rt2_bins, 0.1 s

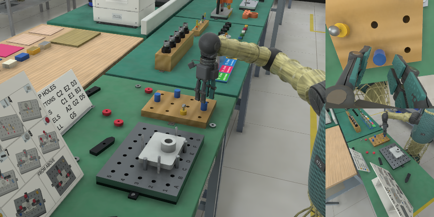R 456 -504 96, 0 0 -100, -79 -61 0, 45. Base. Camera 842 889 815, -13 -87 -48, -99 13 3

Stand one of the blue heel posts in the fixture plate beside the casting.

0 128 128 121 128 128 128 154 128 128 128
